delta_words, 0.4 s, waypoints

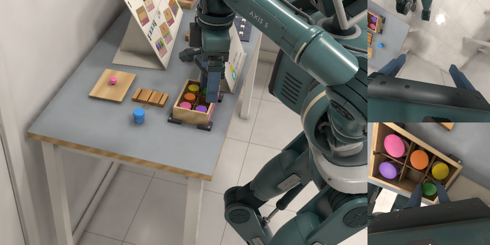R 124 974 1332, -1 100 0, -42 -1 91, 34. L 81 584 839, 0 100 0, 5 0 -100, 110. Base. Camera 1024, 3 64 77, 100 -5 0

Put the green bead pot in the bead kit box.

R down 2 open 10 L right 0 B500500500
